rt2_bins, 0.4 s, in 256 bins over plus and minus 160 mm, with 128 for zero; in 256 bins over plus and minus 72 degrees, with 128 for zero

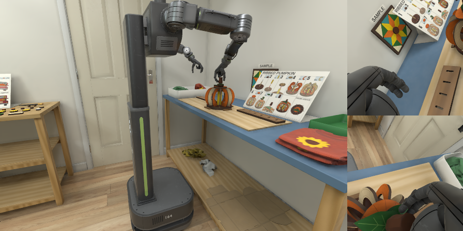R 483 -2 1007, 11 -20 -97, -43 87 -23, 37, tips 13 14 105, 20 64 105, 6 64 105, -9 34 55, -18 33 49. L 483 349 1060, 0 0 -100, -83 56 0, 58, tips 13 -4 105, 20 -74 105, 5 -75 105, -9 -34 55, -18 -33 50. Base. Camera -242 -980 1088, 34 90 -28, 94 -35 -1

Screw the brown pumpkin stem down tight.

0 126 128 128 121 123 212 137 128 128 128 128 128 128 128 128 128 128 128 128 128 128 128 128 128 128 128 128 128 72 128 128 128 128 128 128 128 128 128 128 128 128 128 128 128 128 128 128
